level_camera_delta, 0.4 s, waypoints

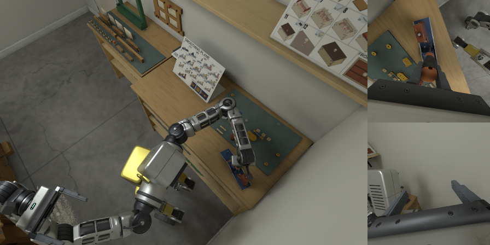R -368 638 31, 92 24 -31, -30 -7 -95, 110. L 224 1133 330, 2 99 13, -100 1 2, 31. Base. Camera 1321, -6 88 46, 100 7 0

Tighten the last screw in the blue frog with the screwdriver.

R501500500 L502504499499606502469 B500500500
